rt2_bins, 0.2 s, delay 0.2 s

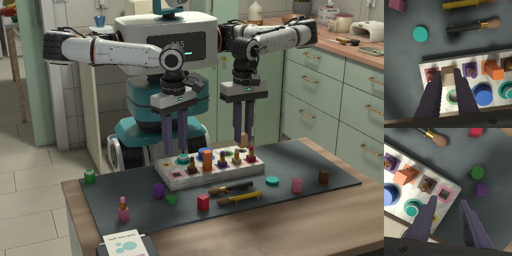R 454 -125 127, 0 1 -100, 37 -93 -1, 41. L 467 78 131, 2 -1 -100, 0 -100 1, 21. Base. Camera 1631 -549 698, -86 35 -38, 38 93 -1

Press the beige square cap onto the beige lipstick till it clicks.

0 139 111 112 129 127 142 174 126 127 124 128 128 127 238 128 128 128
